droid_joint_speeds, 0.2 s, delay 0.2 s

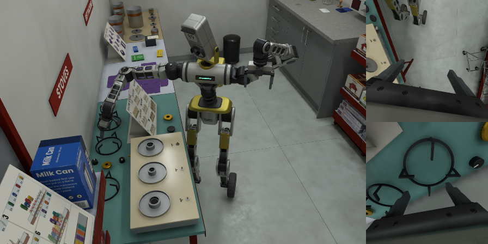R joints 70 83 -82 85 70 -78 95, 385 -592 106, 0 -31 -95, 100 1 0, 90. L joints 163 53 -124 94 -49 115 -143, 330 310 490, 0 0 -100, 0 100 0, 110. Torso joints 431. Base. Camera 1668 317 1285, -76 -23 -61, -25 97 -6

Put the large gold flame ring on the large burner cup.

[-0.18, 0.43, -0.05, 0.07, 0.18, -0.04, 0.68, 0.18, 0.00, 0.00, 0.00, 0.00, 0.00, 0.00, 0.00, 0.00, 0.000, 0.000, 0.000, 0.00]
